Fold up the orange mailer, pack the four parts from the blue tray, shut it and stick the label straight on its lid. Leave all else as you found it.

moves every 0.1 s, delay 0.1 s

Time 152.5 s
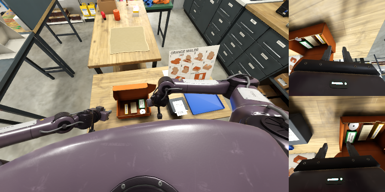C563 R521658317492596527402498478062e601578298 L441660306505585552401499511036e372560246 E491563

R534495505499477507500e553461462 L526523516507479499500
R529495509500470509500e544460462 L515529516504488500500
R527494512501467510500 L505531515502494500500
R526494513501466511500 L500529513
R519493517503468512500 L498521509
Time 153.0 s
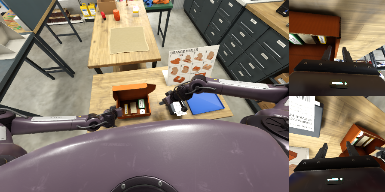C563 R537656322464592515429484431062e622561278 L448676315493581558401500488036e382576263 E491563

R511493523506469513500 L498513505500501500464
R500493532508471515500
R491492539510472517500 L500501500
R486491541511473518500 L500501499
R485491541511475518500 L499502499
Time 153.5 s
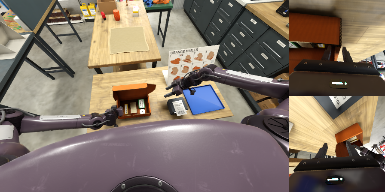C563 R537652341435576500482484403062e618563284 L448679316493581558401500489025e384578264 E491563

R482493539509480514500e470512539 L499503498
R479495536506486510500e466508540 L499504498
R481496528503493505500 L499506498
R486498518501498501500 L499507498
R492499508501500500500
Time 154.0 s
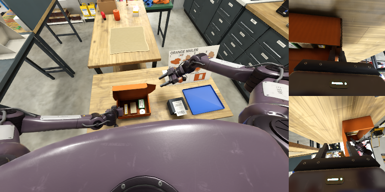C563 R528650358424564490507493400062e604567300 L448680316493581558401500489009e384578264 E491563

R497500502
hold
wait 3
R499499500
hold
hold
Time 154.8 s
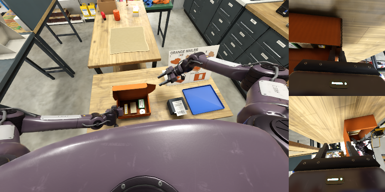C563 R527650359424564491506494400062e603567301 L448680317493581558401500488009e384578264 E491563

hold
R488499497
R477499493
R475499482
R480499472500499500500
R488499463
